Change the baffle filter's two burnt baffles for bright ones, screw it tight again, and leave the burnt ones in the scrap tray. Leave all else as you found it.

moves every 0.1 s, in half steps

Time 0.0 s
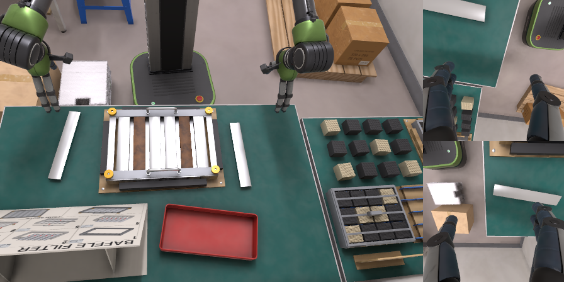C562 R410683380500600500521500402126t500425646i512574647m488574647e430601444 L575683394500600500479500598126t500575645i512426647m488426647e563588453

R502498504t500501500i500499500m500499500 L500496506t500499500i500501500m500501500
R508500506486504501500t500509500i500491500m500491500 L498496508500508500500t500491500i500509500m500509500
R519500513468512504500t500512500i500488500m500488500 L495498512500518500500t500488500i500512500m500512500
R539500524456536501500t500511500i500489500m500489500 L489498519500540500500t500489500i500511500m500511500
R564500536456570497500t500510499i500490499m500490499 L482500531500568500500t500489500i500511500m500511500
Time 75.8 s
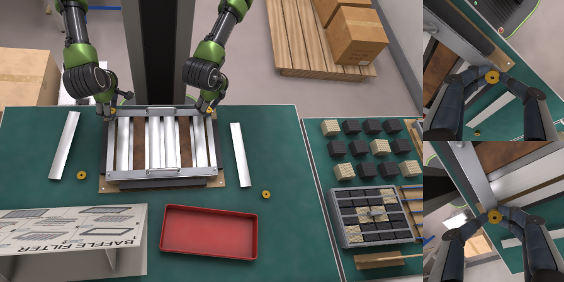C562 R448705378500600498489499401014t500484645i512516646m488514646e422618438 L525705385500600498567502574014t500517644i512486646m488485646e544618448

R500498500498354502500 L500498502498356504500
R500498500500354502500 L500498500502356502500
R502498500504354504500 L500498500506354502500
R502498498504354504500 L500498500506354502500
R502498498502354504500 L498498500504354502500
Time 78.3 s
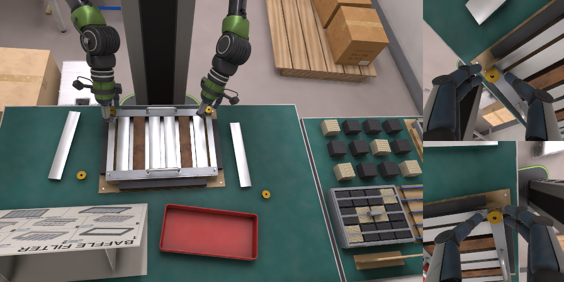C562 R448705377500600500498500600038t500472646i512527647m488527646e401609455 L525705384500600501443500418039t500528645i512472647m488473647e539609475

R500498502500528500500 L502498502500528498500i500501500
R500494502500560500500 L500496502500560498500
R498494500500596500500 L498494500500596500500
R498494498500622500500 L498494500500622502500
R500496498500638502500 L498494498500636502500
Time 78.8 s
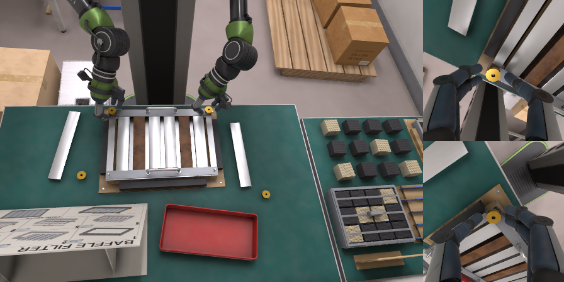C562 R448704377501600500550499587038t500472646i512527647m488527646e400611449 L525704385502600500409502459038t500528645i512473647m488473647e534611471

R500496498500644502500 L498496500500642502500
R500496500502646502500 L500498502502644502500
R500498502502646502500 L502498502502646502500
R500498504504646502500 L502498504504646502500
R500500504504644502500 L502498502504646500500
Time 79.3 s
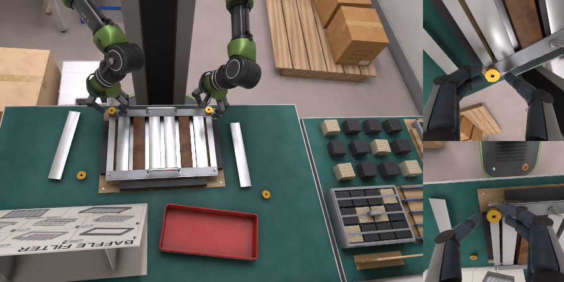C562 R448704377501600499600499503038t500472646i512527647m488527646e411616439 L525704385501600498417502556038t500528645i512473647m488473647e535616457

R500498502502644500500 L502498502504646498500
R500498504502644498500 L502500502502646498500
R500498504500646496500 L502500504498646498500
R500498504498646494500 L502500504494644498500
R500498502500646498500 L502498502496644498500
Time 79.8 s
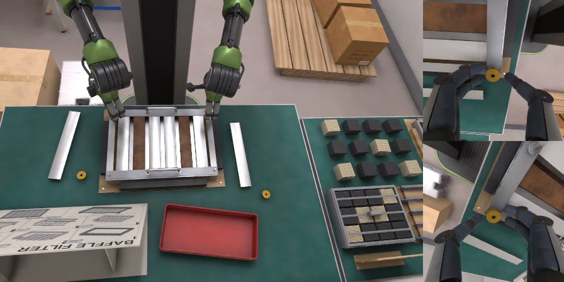C562 R448704377502600497555496417038t500472646i512527647m488527646e419618436 L525704385499600496505504600038t500528645i512473647m488473647e540618449

R500498502506646500500 L500498502502646496500
R502498500508646500500 L500498502506646496500
R502500500508644500500 L500498500506646494500
R502500500506644500500 L502498500504644496500
R502498502502644498500 L502498500502644496500
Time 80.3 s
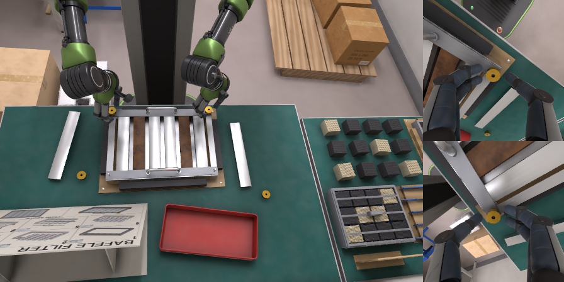C562 R448704377499600500458500409038t500472646i512527647m488527646e422618439 L525704385499600499588502548038t500528645i512473647m488473647e544617449

R502498504502646498500 L502498502500644498500
R502498502500646498500 L502498502500646498500
R500498500500646500500 L500498502500646500500
R500498500500646500500t500503500i500496500m500497500 L500500500500646500500t500498501i500503500m500504500
R500500500500646500500t500505500i500494500m500495500 L498502500498646500500t500496501i500505500m500505500
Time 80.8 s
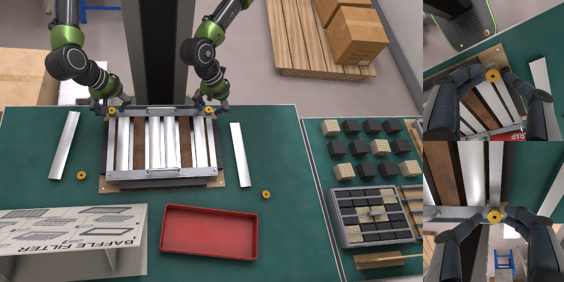C562 R449704377499600501401499489036t500473646i512526647m488526646e424614451 L526704385499600501587502450036t500527645i512474647m488474647e553614457

R500502500498644500500t500505500 L498502498498644500500m500505500
R498504500498634500500t500505500i500494500m500495500 L498504500498636500500t500495500i500505500m500505500
R496506502496622500500t500505500i500494500m500495500 L498504500498622502500t500494500i500505500m500505500
R498504500496588498500t500505500i500494500m500495500 L498504500496588502500t500494500i500505500m500505500
Rt500505500i500494500m500495500 Lt500494500i500505500m500505500
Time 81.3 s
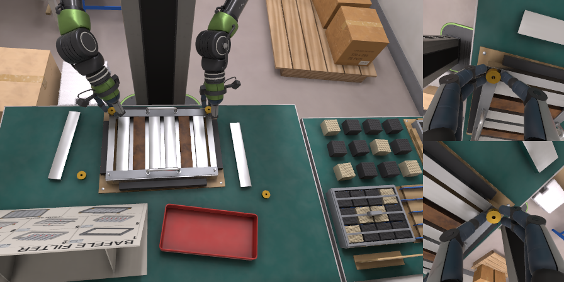C562 R448705377500600502426499567021t500480646i512517647m488519646e417610462 L525705385501600502521502402022t500520646i512481647m488482647e556610469

R502500496496520500500t500500499i500494500m500495500 L500500498496520502500t500499500i500505500m500505500
R500500498t500499500i500499500m500495500 Li500505500m500505500
Rt500502500i500497499m500499500 L500500500i500501500m500502500
Rt500509498i500493497m500495498 Lt500492497i500503498m500504498
Rt500515495i500488495m500491496 Lt500486495i500507497m500508497
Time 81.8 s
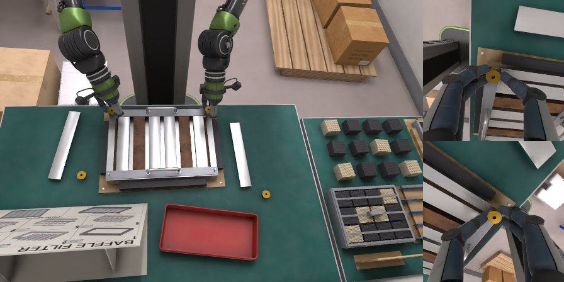C562 R448705377500600500429500571016t500483645i512516647m488516647e415609463 L525705385500600500516500401017t500519646i512484646m488485647e555609470

R500500500500488500500t500512496i500489496 L500500498500488500500t500481492i500511495m500512495
R500500500500460500500t500511496i500489496 L500500500500460500500t500483493i500511496
R500500502500426500500 L500500502500426500500m500512495
R502500502500392500500t500512495i500489496 L502498502500394500500
R502500502498372500500t500513495i500488496m500490497 L502498502500372500500
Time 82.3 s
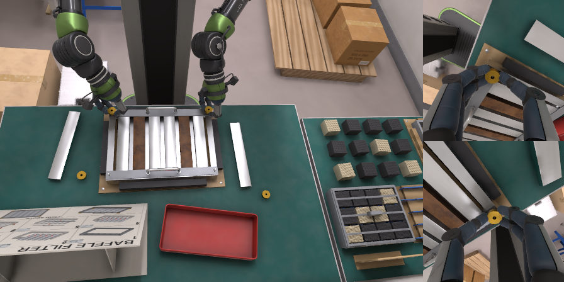C562 R448705377499600501407499536015t500483645i512515647m488515646e420611460 L525705385499600501554501416014t500517645i512485646m488485646e557611466

R502498502500360498500t500515494i500487495m500489496 L502498502500360498500
R500498502500356498500i500486495 L502498502500356498500
R500498502502356498500t500515494m500488496 L500498502500356498500
R500500502502356498500 L500498502500356498500
R500500502502356500500 L500498504502356498500
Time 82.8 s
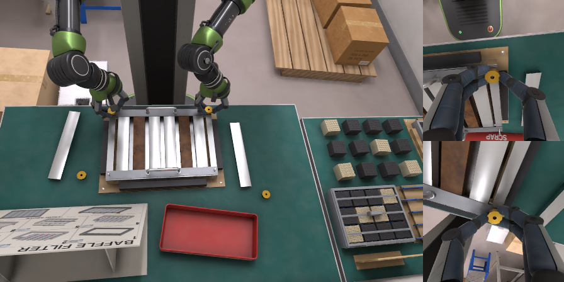C562 R448705377500600499419499441014t500484645i512515647m488515646e423616448 L526705385499600499600501501014t500516645i512485646m488485646e551616454

R500498502502356500500 L500498504502356498500
R498498500502356500500 L498498504502356500500
R498500500502356502500 L498498502502358500500
R498500502498356502500 L498498502500358504500
R498500500496354502500 L498498502498358504500
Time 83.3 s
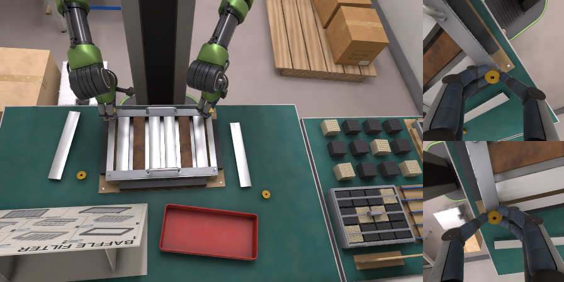C562 R448705378501600498507498400014t500484645i512515647m488515646e421618437 L525705385499600498552502585014t500516645i512485646m488485646e542618448

R498500500498354502500 L498498502500356502500
R500498500502354504500 L498498502504356500500
R500500498504354504500 L498498500506356500500
R500500498504354504500 L498498500504356500500
R500500498502356504500 L498498500502356500500
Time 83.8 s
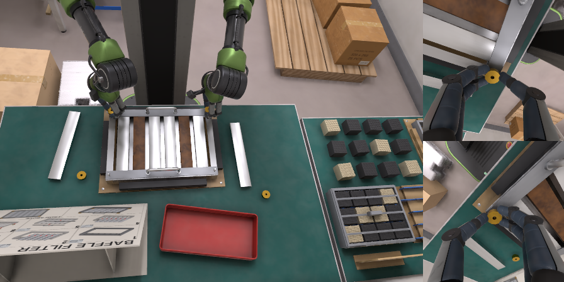C562 R448705377501600500588499453014t500484645i512515647m488515646e418618435 L525705385501600499456501590014t500516645i512485646m488485646e538618449

R500500498498356502500 L498498500500356502500
R500500498498354502500 L498498500500356502500
R500500498498354500500 L498498500500356502500
R502500498498354500500 L500498500500356502500
R502500498498354500500 L500498500500356502500
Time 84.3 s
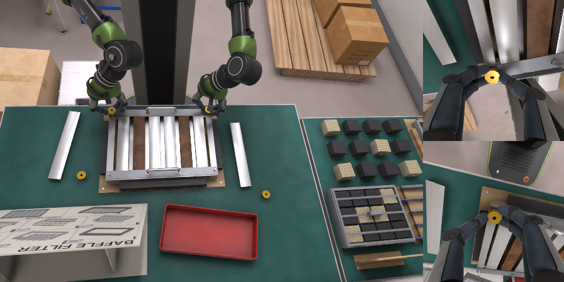C562 R448705377501600501587499549014t500484645i512515647m488515646e408616441 L525705385501600500400501510014t500516645i512485646m488485646e534615460

R502500500496354500500 L500498498500356500500
R502498500496358500500 L500498500500362500500
R502498500496370500500 L500498500498374500500
R502498500496390500500t500509497i500492497m500493498 L502498500496394502500t500491497i500507498m500508497
R502498500496418498500t500502500i500499500m500499500 L500498500496422502500t500499500i500501500m500501500
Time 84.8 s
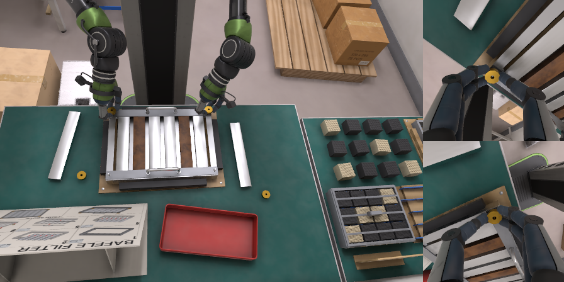C562 R448705377499600501516499599015t500483645i512515647m488515646e401611451 L525705385500600501430501429015t500517645i512484646m488485646e535610472

R502498500496446498500t500499500i500501500m500501500 L500498500496448500500t500501500i500499500m500499500
R502500498496470498500t500498500i500502500m500503500 L500498500498472500500t500502500i500498500m500497500
R500500498t500497500i500503500m500504500 Lt500503500i500497500m500497500
Rt500494500i500508500m500507500 Lt500506500i500494500m500493500
R500500500t500490500i500512499m500511500 Lt500509500i500489500m500490500
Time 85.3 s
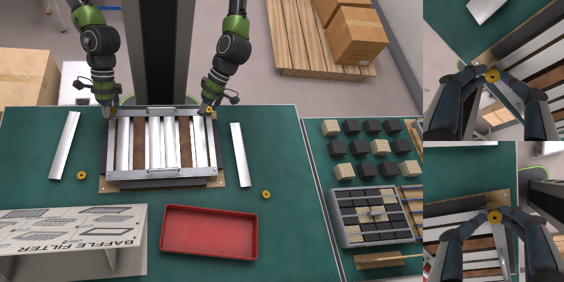C562 R448705376500600500498500600026t500478646i512521647m488521647e401609455 L525705384500600500443500418025t500522645i512480646m488479647e539609475

Rt500493500i500510499m500509500 Lm500492500
Ri500505500m500505500 Li500495500
R500500500500502500500i500501500 L500500500500502500500
R500498502500526500500 L500498502500526500500
R500494502502558500500 L500496502500558498500
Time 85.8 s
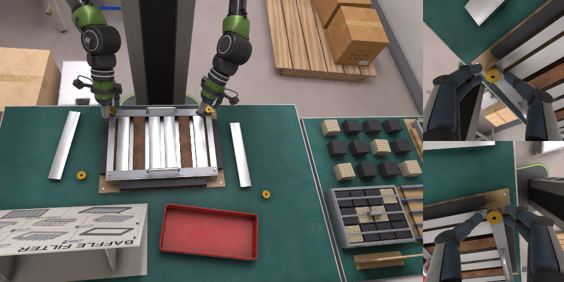C562 R448705377500600500505500600038t500472646i512528647m488527647e401610455 L525705385500600501437501422038t500528645i512473647m488473647e538609475

R500494500502592500500 L500494502500594500500
R500494498500618500500 L498494500500620500500
R498496498500636502500 L498496498500634502500
R498496498500644502500 L498496498500642502500
R500498500500646504500 L500498500502644502500
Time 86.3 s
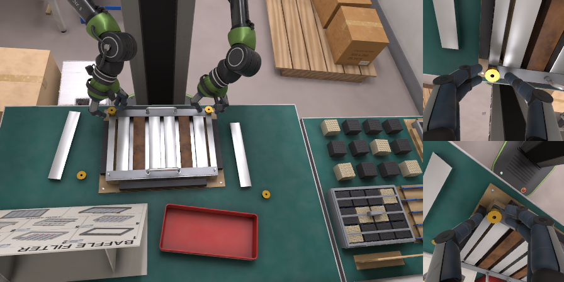C562 R448704377502600500579499562038t500472646i512528647m488527647e403614444 L525704385502600499400502496038t500528645i512473647m488473647e533613466

R500498502502646504500 L502498502504646502500
R500498504502646502500 L502498504504646500500
R500498504504646502500 L502498504504646500500
R500498502502644500500 L500498504502646500500
R500498502502644498500 L500500502502646498500
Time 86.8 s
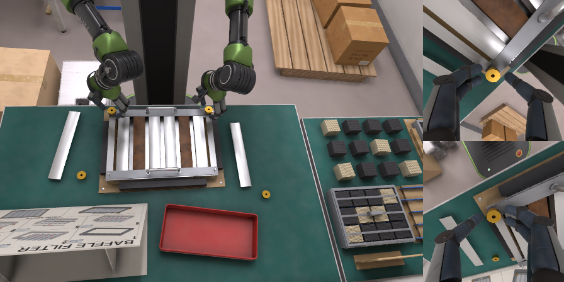C562 R448704377501600498594499465038t500472646i512528647m488527647e415617437 L525704385500600498445502583038t500528645i512473647m488473647e537617453

R500498504500644496500 L502500504498646498500
R500498504498646494500 L502498504494644498500
R500498504500646498500 L502498504496644498500
R502498502504646500500 L502498502502646496500
R502498502508646500500 L502498500506646494500
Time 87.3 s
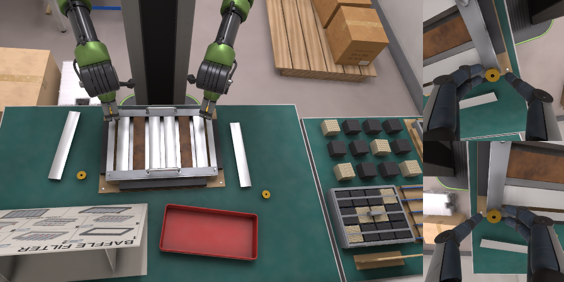C562 R448704377500600497519497402038t500472646i512528647m488527647e420618436 L526704385499600496542504591038t500528645i512473647m488473647e541618449

R502500500508646500500 L500498498506646494500
R502500500506644498500 L500498498504644496500
R502498500504644498500 L500500500502644498500
R500498502502646498500 L502500502500644498500
R500498502500646500500 L502498502500646498500
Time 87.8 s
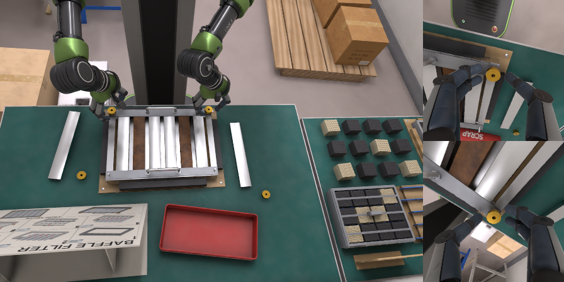C562 R448704377500600500426500432038t500472646i512528647m488527647e423617443 L525704385499600500599502512038t500528645i512473647m488473647e547617452

R500498502500646500500 L502498502500646498500
R502498502500644500500t500503500i500497500m500497500 L500498500498646498500t500498500i500502500m500503500
R500500500498644498500t500505500i500495500m500495500 L500500500498646500500t500495500i500505500m500505500
R500502500498644500500t500505500i500495500m500495500 L498502500498644500500m500505500
R498504500498638500500t500505500i500495500m500495500 L498504502498636500500t500495500i500505500m500505500
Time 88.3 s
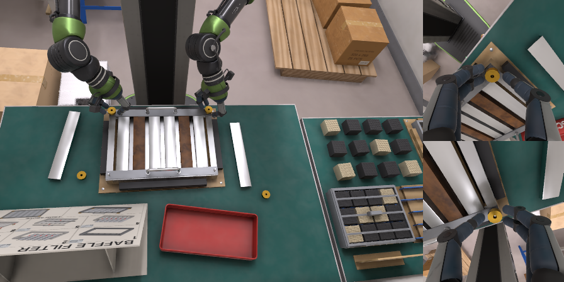C562 R449704377499600502404499527029t500477646i512523647m488523647e423612457 L526704384500600502562501421030t500524645i512477647m488477647e556612462

R498506500498626500500t500505500i500495500m500495500 L498506502498624502500t500495500i500505500m500505500
R498504500496592498500t500505500i500495500m500495500 L498504500498592502500i500505500m500505500
R500502498494552498500t500505500i500495500m500495500 L498502498496554502500t500496500i500505500m500505500
R500500498496522500500t500501500i500495500m500495500 Lt500501500i500505500m500505500
R500500498t500499500i500495500m500495500 Li500505500m500505500
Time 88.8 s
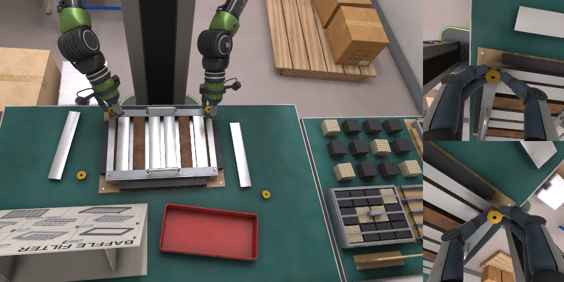C562 R448705377501600501429500570019t500481646i512517647m488517647e416609463 L525705385500600501516501401020t500520645i512483647m488484647e555609470

Rt500503499i500499499m500499499 Li500501500m500506500
Rt500509497i500495498m500495498 Lt500498499i500501499m500502499
Rt500515494i500490496m500490496 Lt500491498i500505498m500506498
Rt500513495 Lt500485495i500510496m500510495
R500500500500490500500t500510496i500491497m500491497 L500500498500490500500i500510496
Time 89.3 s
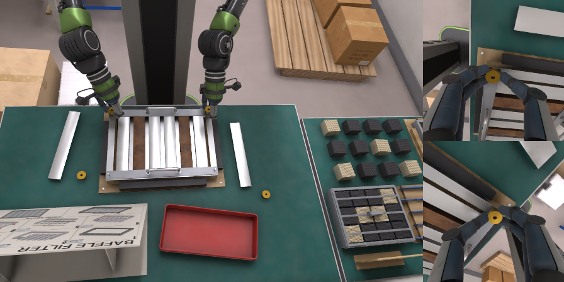C562 R448705377500600500429500570015t500484645i512516646m488516646e415609462 L525705385500600500516500401015t500518645i512485646m488486647e555609470

R500500502500462500500 L500500500500462500500t500491497i500509497m500510496
R500500502500428500500 L502498500500428500500
R500498502500396500500t500511496 L502498500500394500500t500491497
R502498500500372498500t500513495i500491496m500491496 L502498500500372500500t500490496
R502498500500360498500t500515494i500490496m500490496 L502498500500362498500
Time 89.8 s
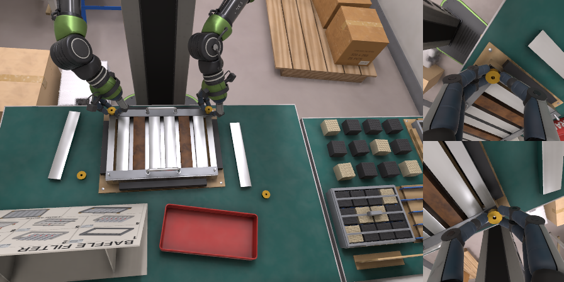C562 R449705377499600500402499519015t500484645i512516646m488515646e422612459 L525705385498600501569502428015t500518644i512485646m488486646e557612463

R500498500500354498500t500516494i500489496m500489496 L502498500500356498500t500489496i500509497m500511496
R500498502500354498500t500515494i500488496 L502498502500356498500t500487495i500511496m500512495
R500498502502354498500 L502498502502354498500i500512496m500513495
R500498500502354498500 L500498502502354498500
R498498500502352500500 L500498502502354498500t500487495
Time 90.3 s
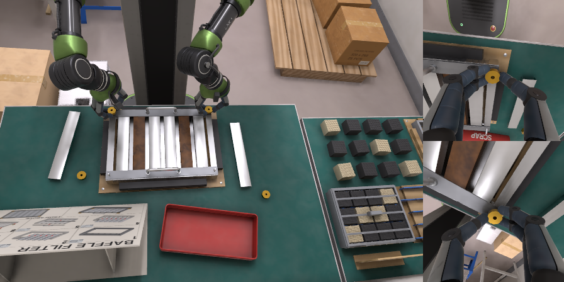C562 R448705378500600499432499426014t500484645i512516646m488516646e423616445 L526705385499600499598501521015t500517644i512485646m488486646e549616452

R498498500502352500500 L500498504502354500500
R498498500502352502500 L500498504502354500500
R498498500498354502500 L500498504500354504500
R500498500496354502500 L500498504498356504500t500490497i500509497m500511496
R500498500498354502500 L498498504500356502500t500491497i500508497m500510496
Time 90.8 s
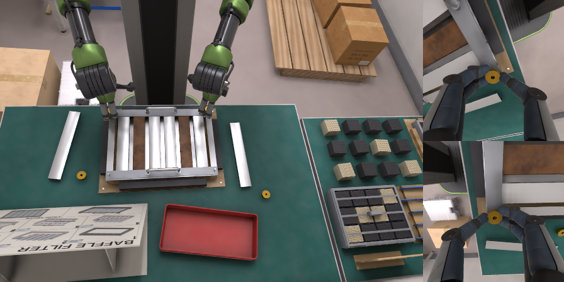C562 R448705378501600497528497404014t500484645i512515646m488515646e421618436 L525705385499600497533503594015t500517644i512485646m488486646e542618448

R500498498502352502500 L498498502504356500500t500489496i500509496m500511496
R500498498504352504500 L498498502506354500500t500487495i500511496m500512495
R500498498504352504500 L498498502504354502500m500513495
R500498498502354504500 L498498502502354502500i500511496
R500498498500354502500 L498498502502354502500
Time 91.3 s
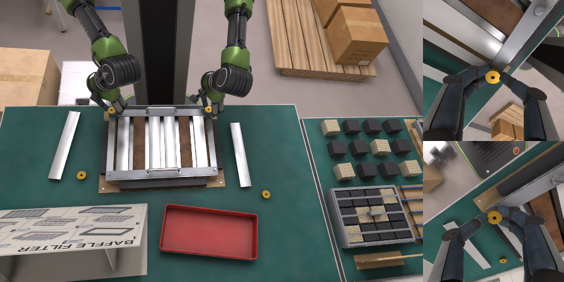C562 R447705377501600500596499473014t500484645i512515646m488515646e416618436 L525705385501600499437501578015t500517644i512486646m488486646e537617451

R502498500498352502500 L498498500502354502500
R502498500498352502500 L498498500500354500500m500512495
R502498498498352502500 L498498500500356500500m500513495
R502498498498352500500 L498498500498356500500
R502498500498352500500 L500498500498354500500t500487495
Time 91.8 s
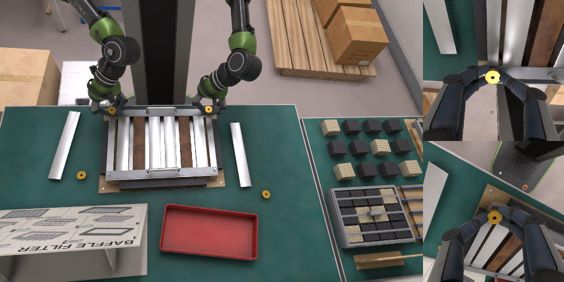C562 R448705377500600501573499568014t500484645i512515646m488515646e406615442 L525705385501600501401502487014t500517644i512485646m488486646e533614463

R502498500496356500500 L500498500498358500500
R502498500496366500500 L502498500498368500500
R502498500496384498500 L502498500496386500500
R502498500496420498500 L500498500496424500500
L500498498494460500500
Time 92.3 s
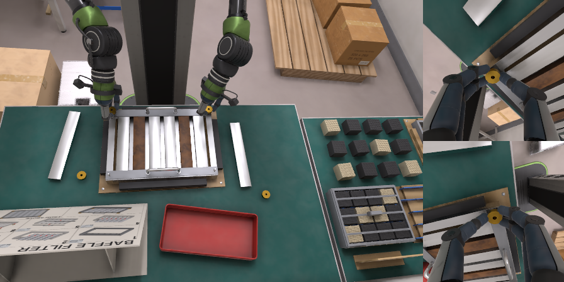C562 R448705377500600501506499600014t500484645i512515646m488515646e401610453 L525705385500600502438502422014t500517644i512485646m488486646e538609474

L500498500
R500498500 L500498500498496500500
Lt500489496i500510496m500510496
Lt500492497i500508497m500509497
Lt500490497i500509497
L500498500t500488496i500511496m500511496
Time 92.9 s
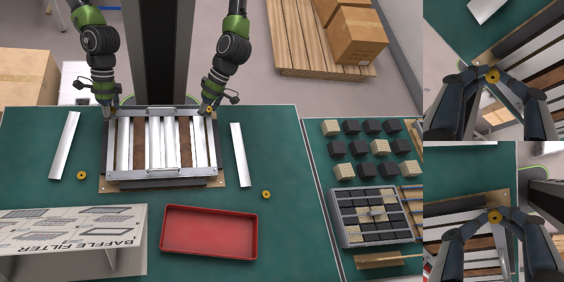C562 R448705377501600500498500600014t500484645i512516646m488515646e401609455 L525705385500600501443501418015t500517644i512485646m488486647e539609475

R500496500 L500494500t500487495i500512495m500513495
R500492500 L500486500t500489496i500510496m500511496
R500484500 L500476500t500492497i500508497m500509497
R498478502 L506470498
R498472502 L518470495500498500500t500491497
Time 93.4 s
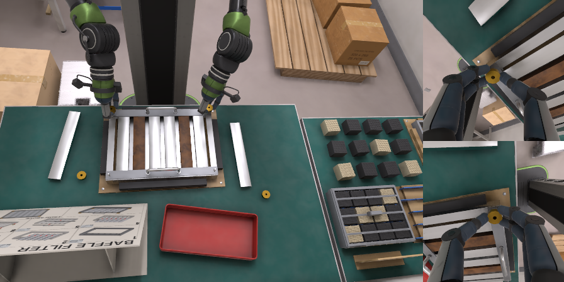C562 R448703377501600500498500600014t500484645i512516646m488515646e401609456 L525702384500600501443501418015t500518645i512485646m488486647e539608476

R490474497500506500500 L545480489500496500500
R478482493500512500500 L573490478500492500500
R457492486500524500500 L600500468508490502500
R435502480500534500500 L618506461520488507500
R423512476500542502500 L631506459516488507500t500490497i500509497
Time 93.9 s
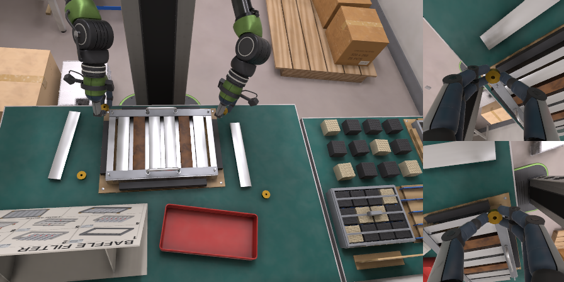C562 R442700375501600500509500600014t500484645i512516646m488515646e404608460 L539700380498600504447503415015t500518645i512485646m488486647e524611468

R423522476500544502500 L634506462498488498500t500488496i500510497m500511496
R437536478500542502500 L628512467488488493500t500487495i500511496m500512495
R455550487500534500500 L616522473486488491500t500486495
R472560494500526502500 L589540479492488494500i500512495
R484564497500518502500 L557562485496490496500
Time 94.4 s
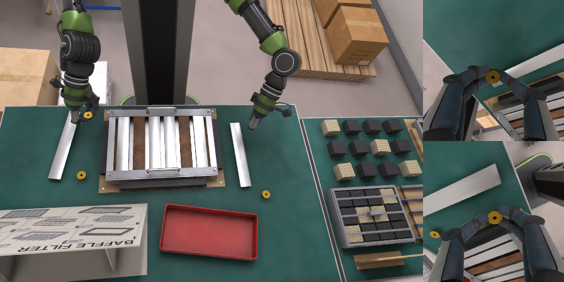C562 R430707371501600500535500594014t500484645i512516646m488515646e416610461 L564703373499600501455500411014t500517645i512486646m488486647e521616450

R494558498500512502500 L531572492500492496500
R498546500500508500500 L512570497500494498500
R500530500 L504554500500496498500
R500518502t500514495 L500534502t500487495i500511496
Rt500507498i500494498m500495498 L500518502t500494498i500505498m500506498
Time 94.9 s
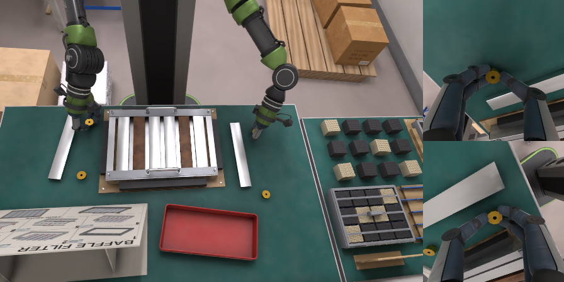C562 R430716371500600500541500591014t500484645i512516646m488515646e417612456 L568716372500600501459501409014t500518645i512486646m488486647e525618444

Rt500499500i500501500m500501500 Lt500501500i500499500m500499500
Rt500498500i500502500m500502500 Lt500502500i500498500m500498500
Rt500497500i500503500m500503500 Lt500503500i500497500m500497500
R500502500t500496500i500504500m500503500 Lt500503500i500496500m500495500
Rt500491500i500510500m500510500 Lt500510500i500489500m500487500
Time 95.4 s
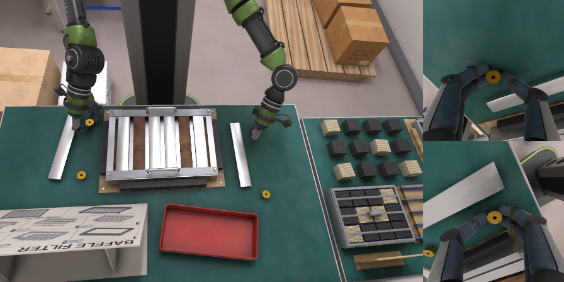C562 R430717371500600500541500591020t500481645i512518646m488518646e417612456 L568717372500600501459501409019t500520644i512483646m488484646e526618444

Rt500488500i500512500m500511500 Lt500512500i500487500m500485500
Rt500488500i500512500m500512500 Lt500513501i500487500m500485500
Rt500490501i500509501m500509501 Lt500510501i500490500m500489500
Ri500506501m500507501 Li500493501m500493501
Rt500502500i500499500m500499500 Lt500500501i500501500m500501500
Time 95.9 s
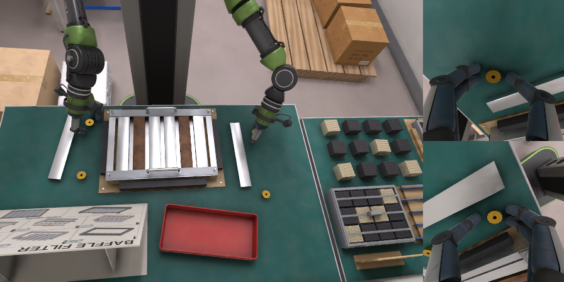C562 R430717371500600500541500591044t500468645i512530646m488529646e417613455 L568717372500600500459501409046t500532645i512468646m488468646e526618444

Rt500511498i500492499m500492499 Lt500491499i500509499m500509499
Rt500517495i500487497m500486497 Lt500484497i500514498m500514498
Rt500516496i500487497 Lt500483495i500513497m500513497
Rt500495502i500503501m500503501 Lt500486496i500511498m500511498
Lt500509503i500493502m500494502
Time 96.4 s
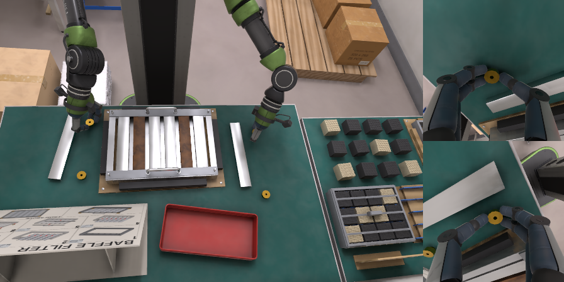C562 R430717371500600500541500591020t500482642i512519644m488519644e417613455 L568717372500600501459501409018t500517641i512482644m488481644e526618444

Rt500487504i500509503m500509503 Lt500514505i500490503
Rt500493502m500506501 Lt500515505i500489503m500490503
Rt500495501i500504501m500504501 Lt500510502i500492501
Rt500496501 Lt500508501i500495501m500498500
Rm500501500 Lt500507501
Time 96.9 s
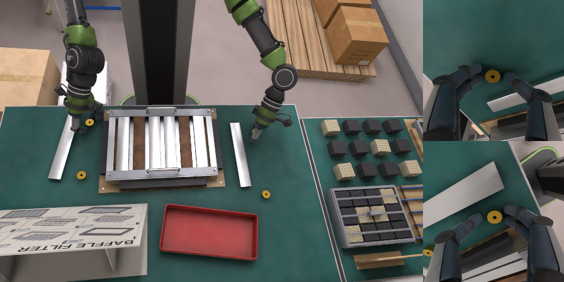C562 R430717371500600500541500591038t500472645i512526647m488527647e417612455 L568716372500600500459501409039t500528645i512471647m488473647e526618444

Lt500506501i500499500
Li500501500
Rm500499500
Rm500499500
Lt500504501i500501500
R498500500 L498500500i500502500
R498488500 L498488500
R498472500 L498470498t500503501
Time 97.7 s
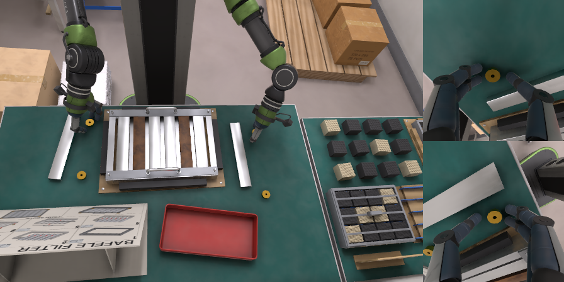C562 R429716371500600500541500591041t500469646i512529647m488527647e417612456 L568716372500600501459501409042t500532646i512473647m488472646e525618445

R500444500t500501500i500499500 L500442498t500499500
R500422502 L500418500t500497499
R500406502t500502499 L500406502t500496499
R502404502t500502499 L498410504500504500500t500494499i500505500m500505500
R510418505500498500500 L492432508500518500500t500494500
